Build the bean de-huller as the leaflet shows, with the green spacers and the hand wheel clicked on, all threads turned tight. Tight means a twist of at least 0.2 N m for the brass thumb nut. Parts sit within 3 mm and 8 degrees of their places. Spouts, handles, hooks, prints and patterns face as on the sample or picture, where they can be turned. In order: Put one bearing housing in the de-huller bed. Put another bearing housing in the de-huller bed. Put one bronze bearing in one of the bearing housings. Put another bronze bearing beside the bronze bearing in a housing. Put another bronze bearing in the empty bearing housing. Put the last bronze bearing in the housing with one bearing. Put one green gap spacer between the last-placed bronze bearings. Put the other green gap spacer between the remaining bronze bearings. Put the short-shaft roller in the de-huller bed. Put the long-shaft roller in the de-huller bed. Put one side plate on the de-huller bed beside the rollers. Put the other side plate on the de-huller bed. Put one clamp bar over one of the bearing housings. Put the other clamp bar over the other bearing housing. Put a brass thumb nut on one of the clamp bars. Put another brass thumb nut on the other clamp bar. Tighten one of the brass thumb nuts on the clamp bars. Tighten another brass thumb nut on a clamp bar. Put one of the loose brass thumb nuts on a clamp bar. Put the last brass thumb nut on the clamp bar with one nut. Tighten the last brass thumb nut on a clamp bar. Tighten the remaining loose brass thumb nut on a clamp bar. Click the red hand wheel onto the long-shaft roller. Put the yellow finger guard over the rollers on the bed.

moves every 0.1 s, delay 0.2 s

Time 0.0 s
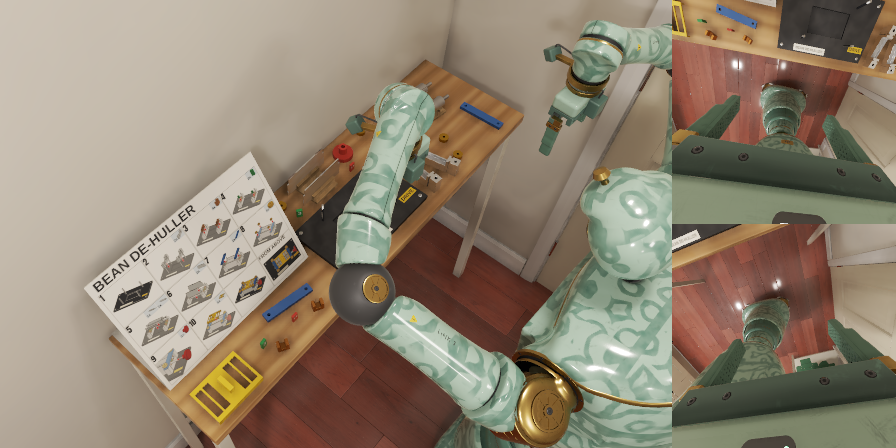C556 R610735458500600500570501572110e670711484 L526735421500600501569500573110e509699353

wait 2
Re501499500 Le499499500
R500501500
Re502496500 L501501499e499497499
Re503494500 Le498496499
Re504492500 Le498494499
Re504492500 Le498494499
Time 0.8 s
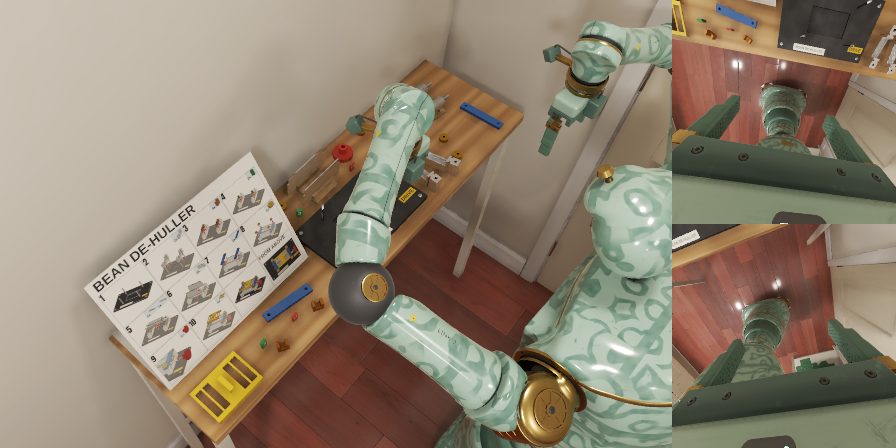C556 R610735458500600499570501572110e670710484 L526735421500600500569500573110e509698353

Re505491499 Le498494499
Re505491499 Le498493499
R501500499e505490499 Le499493499
Re505490499 Le499493499
Re504491499 Le499493499
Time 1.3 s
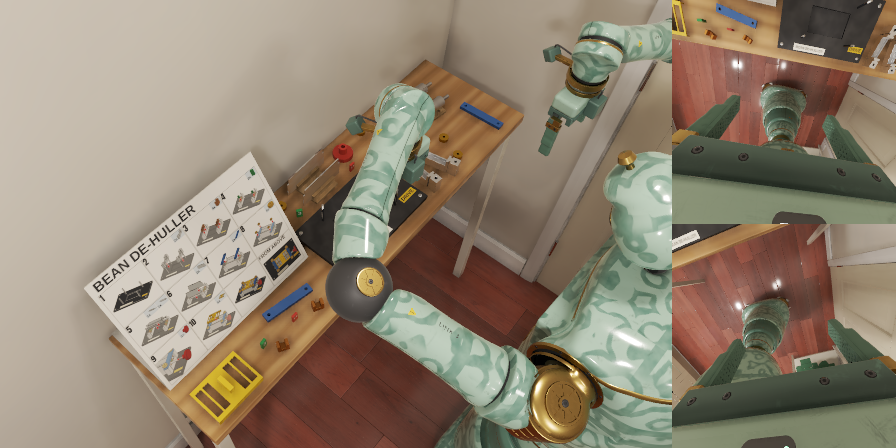C556 R610735458500600500570500572110e672705484 L526735421500600500569500573110e508694352

Re504490499 L500499500e499493499
Re504489499 Le499493499
Re504489499 Le499493499
Re503491499 L501499499e499494499
R500499499 Le500494499
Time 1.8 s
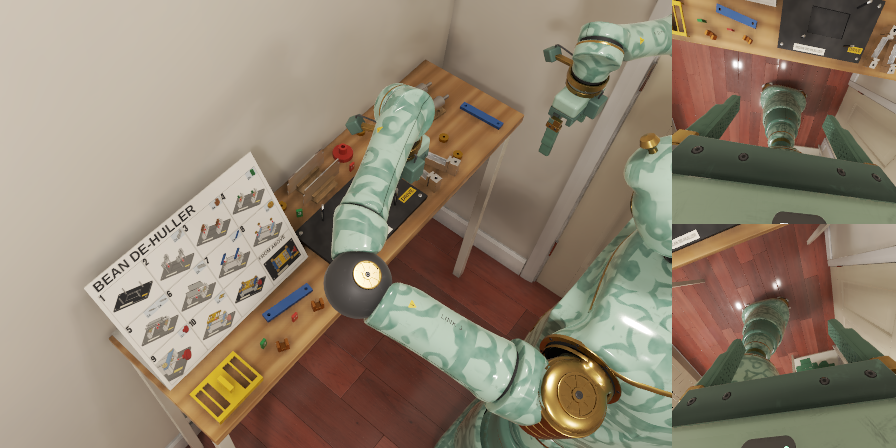C556 R610735458500600500570500572110e674699483 L526735421500600500569500573110e508691351

hold
Re502496499 Le499499499
hold
hold
hold
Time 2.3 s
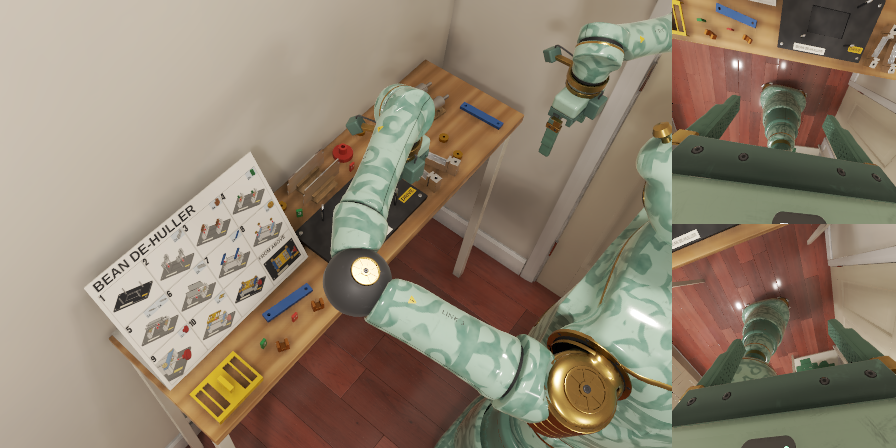C556 R610735458500600500570500572110e675696483 L526735421500600500569500573110e507688351

hold
hold
R500499499
R500499497499500501500
R498500494497501502500
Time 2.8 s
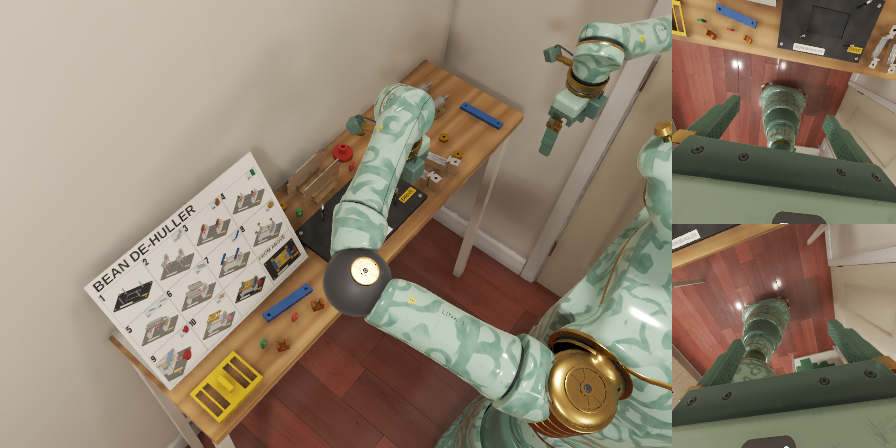C556 R610735458500600500570500572110e675696483 L526735421500600501569500573110e507688351

R497502492495502502500e502502500
R496502489493503502500e502501500
R494502486492505503500e503501500
R493501482490506504500e502503500
R492501478487507504500e503504500
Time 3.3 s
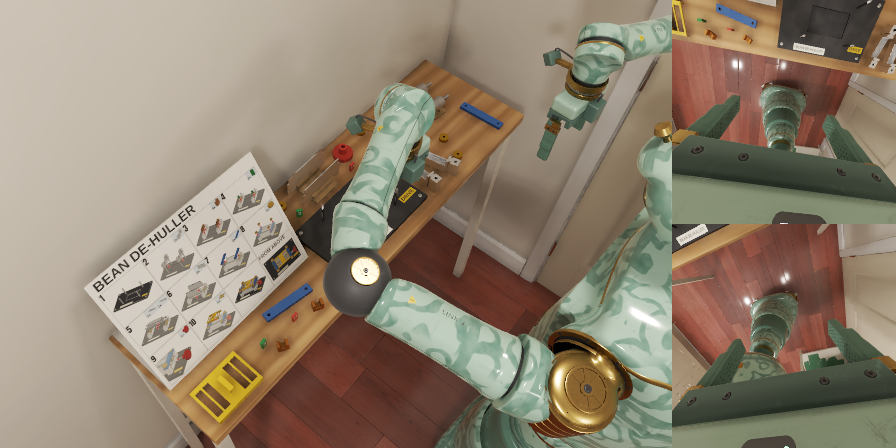C556 R608736454496600491572509569110e676697483 L526735421500600501569500573110e507688351

R490499476484509504500e503504500
R489497473482511504500e505505500
R488493469479513504500e505504499
R486490466476515503500e504504499
R484485466473518502500e505506499
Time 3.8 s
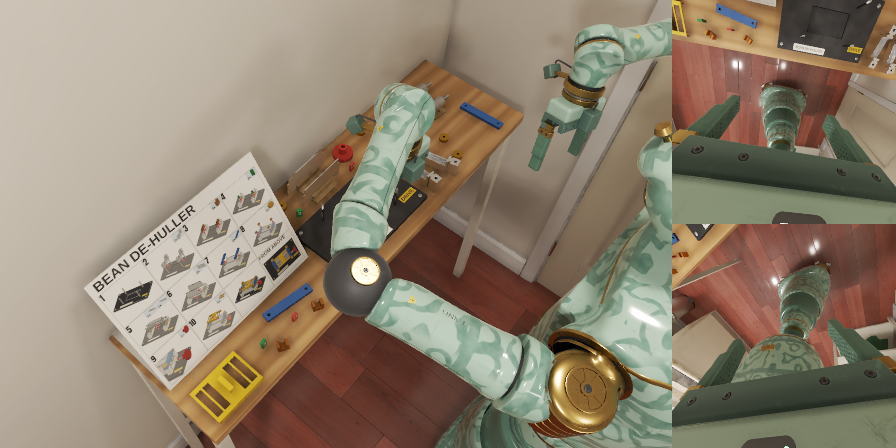C556 R603736442485593467581531550110e677698483 L526735421500600501569500573110e507688351

R482479466470520500500e505507500
R480473468467522498500e505506500
R477467472463525496500e507506499 Le500501500
R475462479460527493500e508507499
R472458488457529490500e508508499
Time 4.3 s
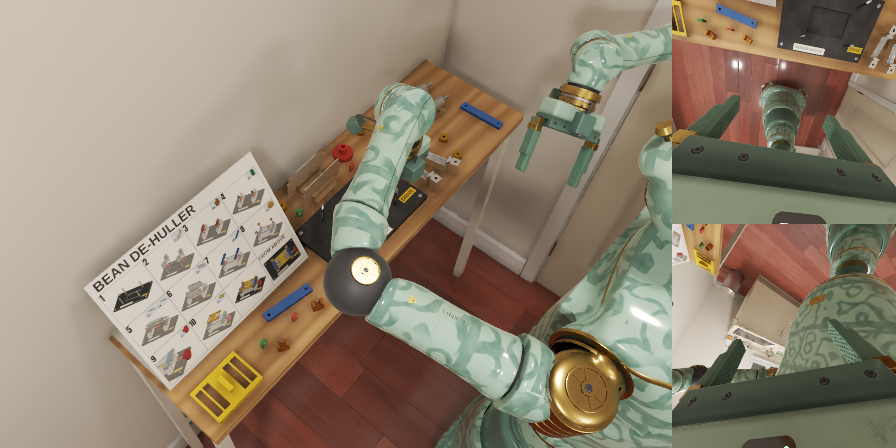C556 R594727426468569435589545505110e679701483 L526735421500600501569500573110e507688351

R470457499454530488500e507507498
R468459511452530485500e508508499
R466463524449531482500e508508499
R467471537447531480500e508507498 L500499500
R468482548444532478500
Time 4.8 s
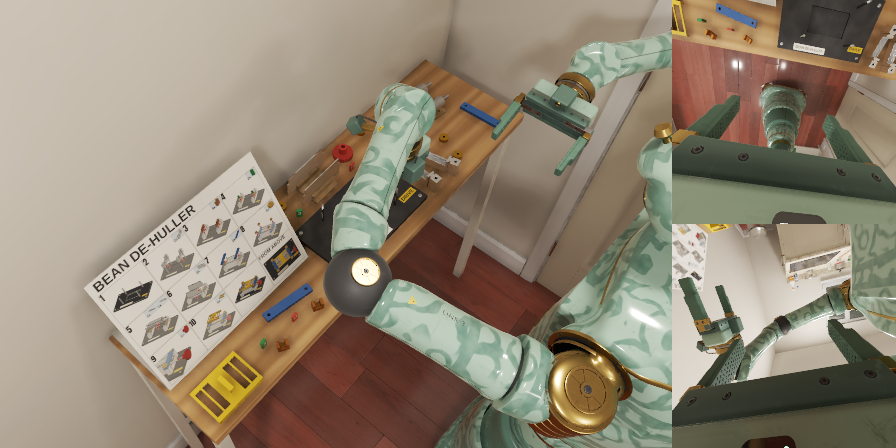C556 R577704424434515427573492432110e682704482 L526735421500600501569500573110e507688351

R472495557443533476500
R478508562443532476500
R484518563442532477500
R490524558443530478500
R496525548445528479500
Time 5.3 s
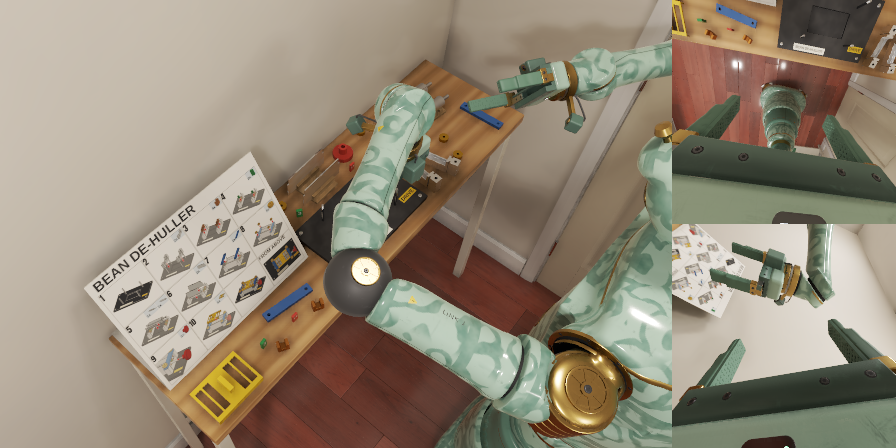C556 R563700452403495475514408463110e685707481 L526735421500600501569500573110e507688351

R500526537447527481500
R505527528449527482500
R510529520451527482500e494491503
R515531512455526482500
R520531505459526482500
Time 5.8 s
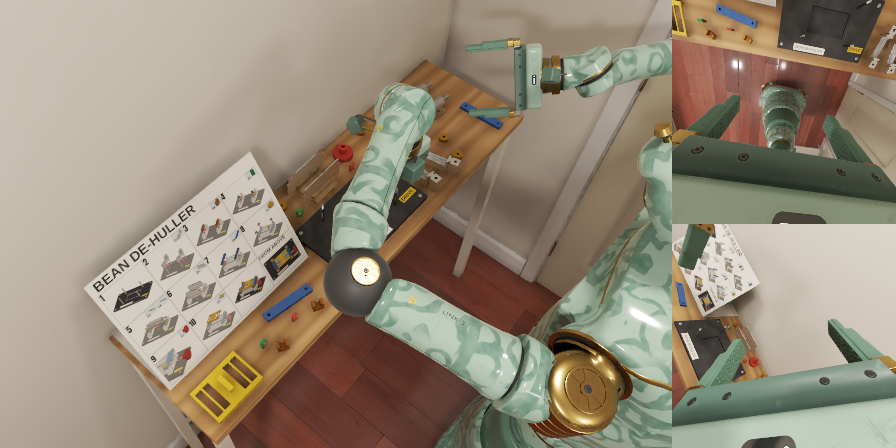C556 R563714473405528516487421560110e684707482 L526735421500600501569500573110e507688351

R524530499463526481500
R528528494466525481500
R531524490470524481500
R532520486474523480500e492494502
R532516484478521480500e491496503
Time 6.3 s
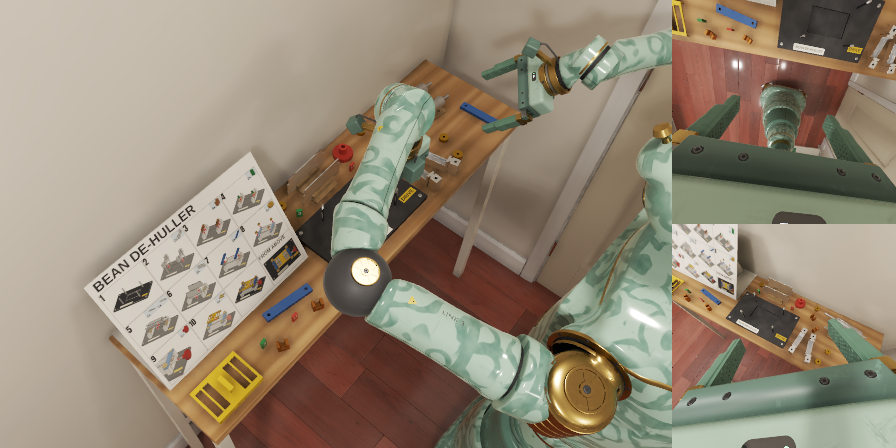C556 R575730474431569520511483598110e681702482 L526735421500600501569500573110e507688351

R533512484481520481500e493494501 Le500500500
R532508485484518482500e494493500
R531505485487516482500e494495501
R528502486490513484500e494493500
R526500488492512485500e495493500
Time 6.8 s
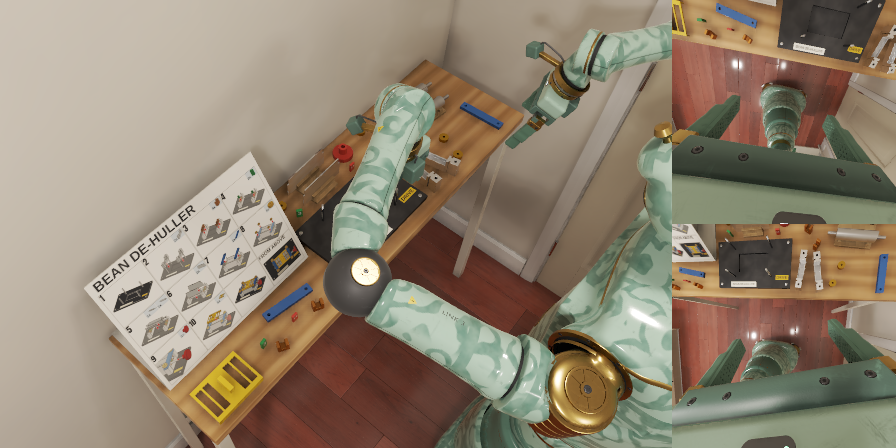C556 R592737466464593510546509588110e679699483 L526735421500600500569500573110e507689351

R524498489494511486500e495496501
R521497491495509488500e495496500
R517496493496507490500e498495500
R514496494498505492500e497496500
R512497495499504493500e496497500
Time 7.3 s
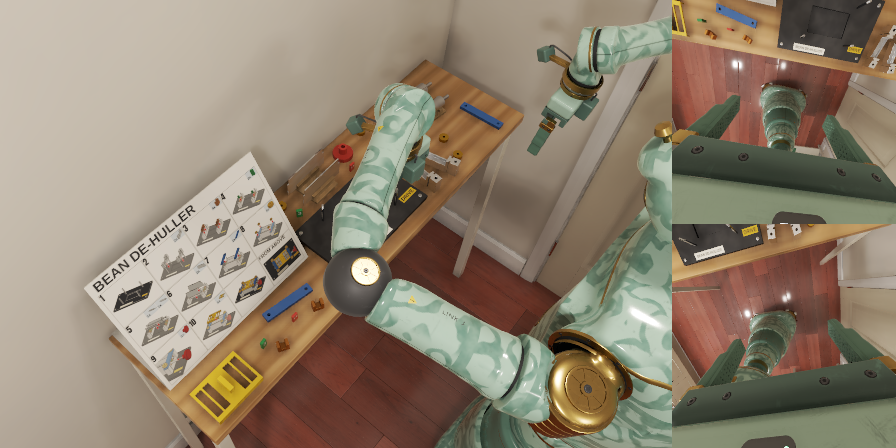C556 R605737460489599502564506576110e677696483 L526735421500600501569500573110e507688351

R510497496499503494500e498500501
R507497498499503496500
R504499498
hold
hold
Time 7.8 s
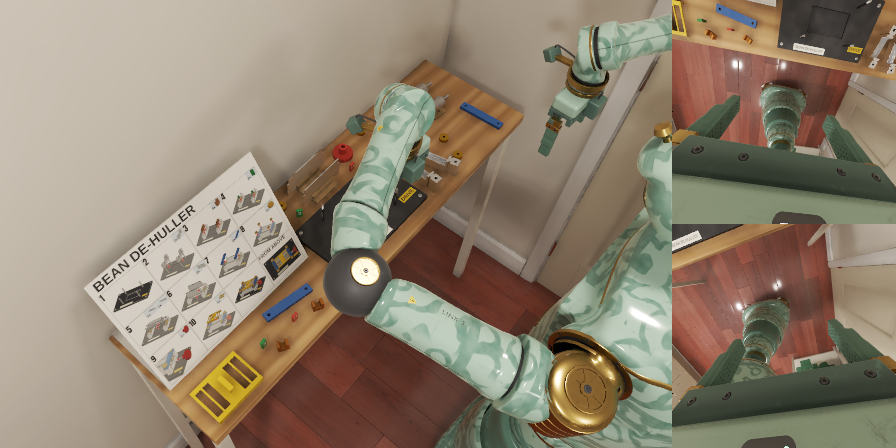C556 R610735458499600500570500572110e676695483 L526735421500600501569500573110e507688351

R500499500
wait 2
B501500500
B503499500
B506499501
B509498502
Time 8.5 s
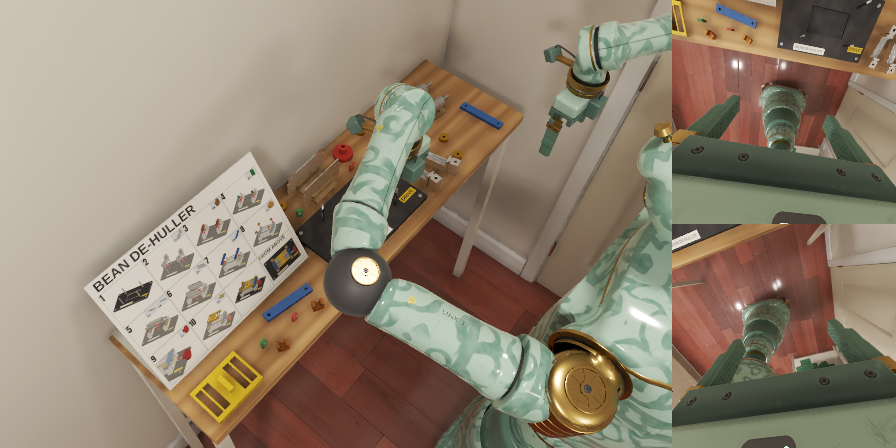C556 R610735458499600500570500572110e675695483 L526735421500600501569500573110e507688351

B511498502
B514497502
B517497502
B519496503
B521496503
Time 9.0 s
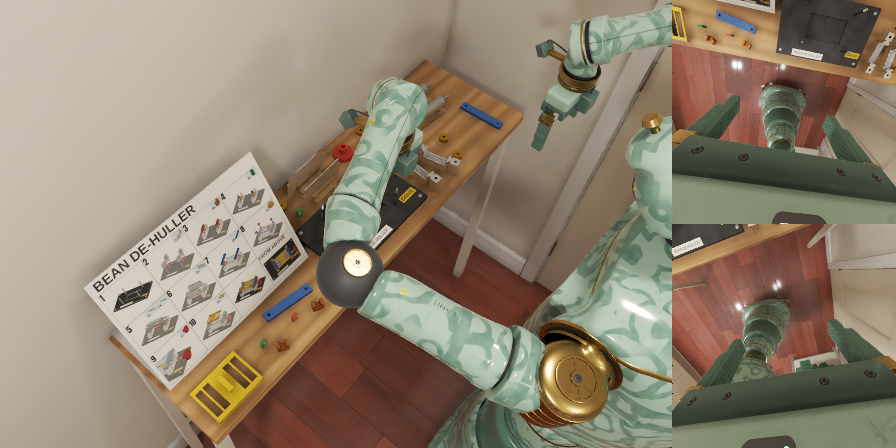C556 R606735462499600500569500572110e672695487 L522735425500600501568500573110e504688355

B522496503
B524496503
B526495504
B527494504
B528494504
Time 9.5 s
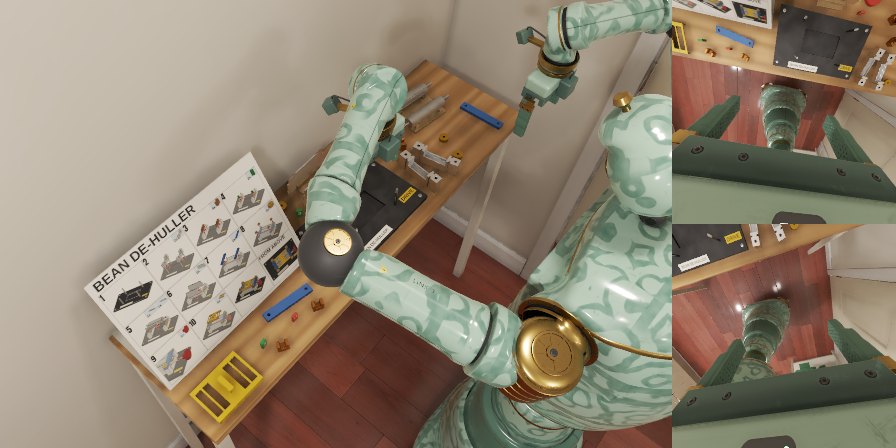C556 R598735471499600500568500573110e664695497 L515735433500600501567500574110e498688363

B529495504
B529495504
B529494504
B528494504
B528495504
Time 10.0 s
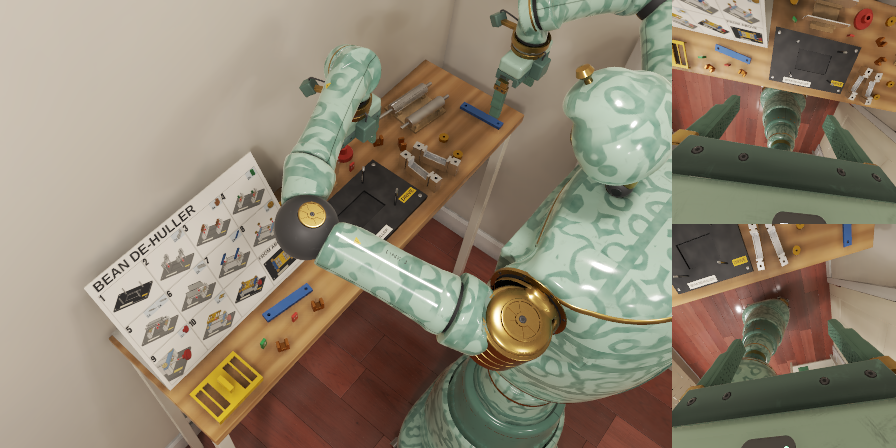C556 R589735482499600500567500574110e653695510 L506735443500600500566500575110e489688374

B527495504
B526495504
B524495504
B523496503
B522496503
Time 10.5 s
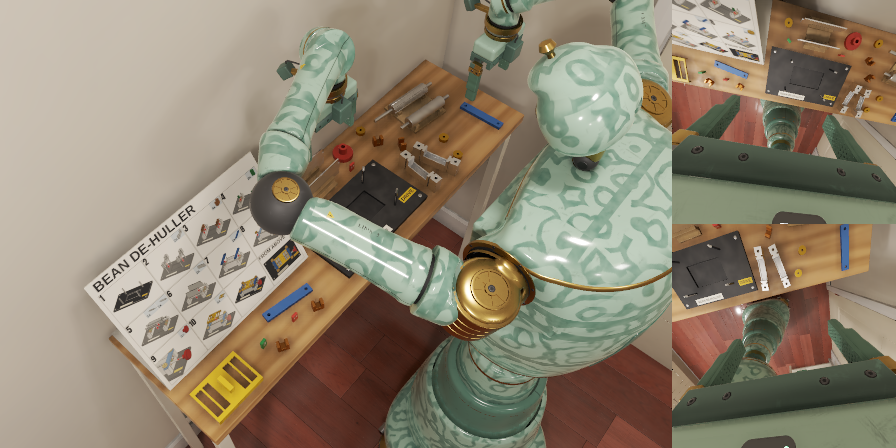C556 R577735495500600500566500575110e642695523 L495735455500600500565500576110e480688384

B519496503
B517496503
B514497502
B512498501
B509499501
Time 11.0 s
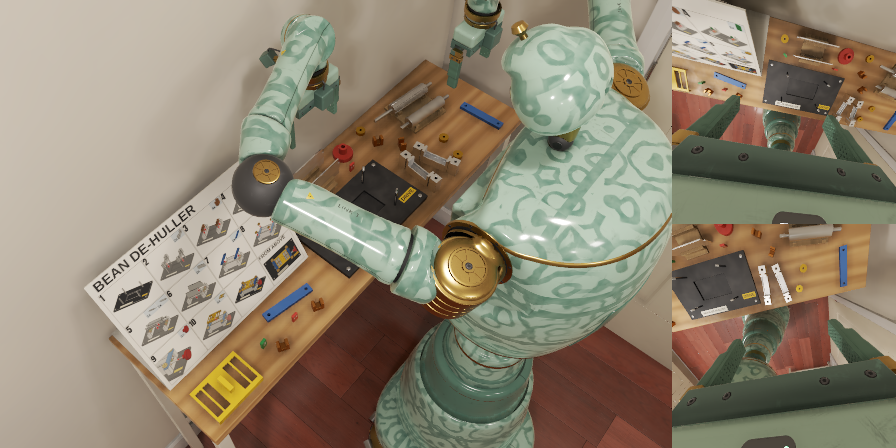C556 R569735504500600500565500576110e633695533 L487735462500600500564500577110e473688391

B506499501
B503499501
hold
hold
hold
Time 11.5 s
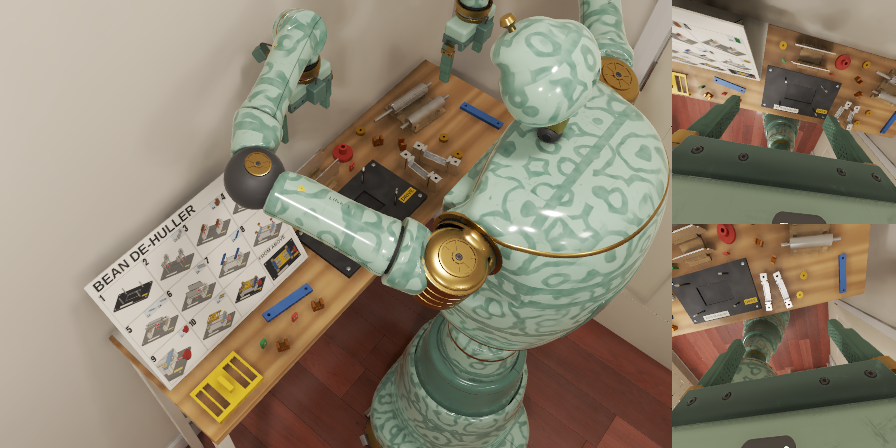C556 R566735507500600500565500576110e630695536 L484735465500600500564500577110e470688394

hold
hold
hold
R500511500500499500500 L502511491500496500500
R500525500500498500460 L503524481500492500460
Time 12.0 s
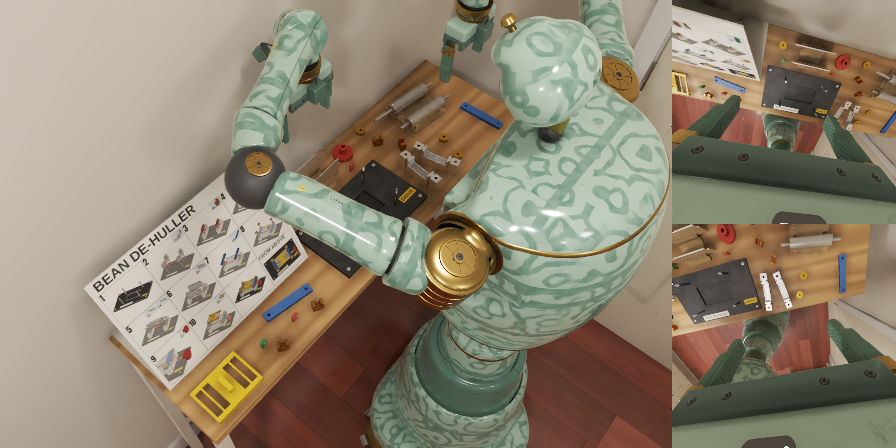C556 R566735507500600500565500576110e630695536 L484735465500600500564500577110e470688394

R499539500500498500460 L503536471500487500460
R499548500500497500460 L503544464500482500460
R499553500500496500463 L504548462500480499460
R499554500500496501500 L505549461500479499467
R498555500500495501500 L505550461499478500500e494526469
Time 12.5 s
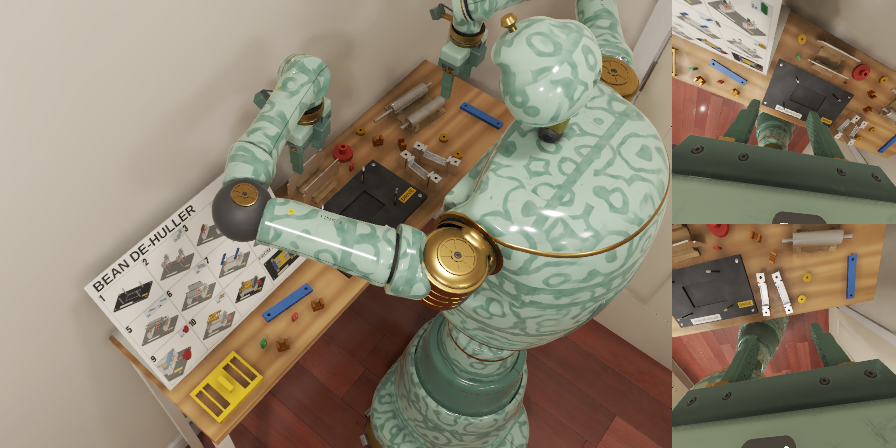C556 R565753508500600500562500579054e630704537 L485752452499600501545500589048e466695384

R498555500500495501500 L505549461499477500500e496528468
R499556500500495500500 L505549461500477500500
R499555500500496500500 L505549462500477500500
R498554500500496501500 L505549461500477499500
R498552500500496501500 L505549461500478499500
